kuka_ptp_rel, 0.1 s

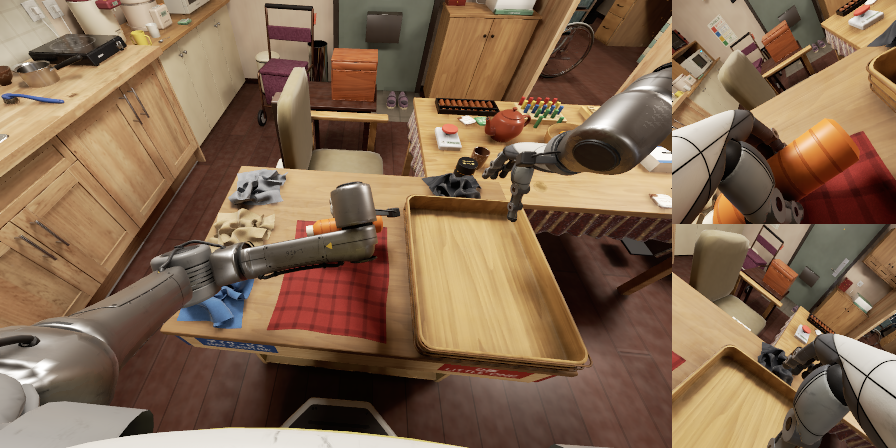R joints 41 75 -27 118 -118 79 -134, 563 -308 241, 0 0 -100, 100 0 0, 104, tips 9 -10 133, 25 112 135, 7 113 135, -11 113 131. L joints 44 19 -63 108 10 -103 87, 588 2 71, 1 -1 -100, -97 -22 0, 42, tips 13 -14 134, 25 -73 135, 6 -73 136, -11 -76 131. Torso joints 748. Base. Camera 132 3 641, 63 4 -78, 7 -100 0

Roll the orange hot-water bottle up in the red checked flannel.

L: PTP_REL {A1 -1.04, A2 0.89, A3 -0.73, A4 2.80, A5 -0.41, A6 -0.49, A7 -0.25}
L: GRIP(27.0)
